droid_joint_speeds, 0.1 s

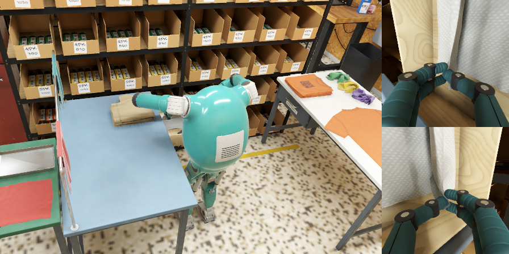R joints 75 38 -101 107 18 -75 115, 468 -101 731, 63 -5 -77, 77 -6 64, 0, tips 0 -5 142, 12 7 145, -12 6 144. L joints 70 41 -95 105 15 -67 101, 489 94 732, 64 -5 -77, -76 8 -64, 0, tips 0 5 142, 12 -4 144, -12 -5 145. Torso joints 472. Base. Camera -1275 877 2279, 66 -38 -65, -42 -90 10

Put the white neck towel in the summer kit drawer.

[-0.19, -0.06, -0.07, 0.06, -0.36, -0.15, 0.19, 1.00, 0.000, 0.000, 0.000, 0.000, 0.000, 0.000, 0.000, 0.000, 0.000, -0.18, -0.04, -0.05, 0.05, -0.31, -0.10, 0.14, 1.00, 0.000, 0.000, 0.000, 0.000, 0.000, 0.000, 0.000, 0.000, 0.000, 0.000, 0.000, 0.000, 0.00]
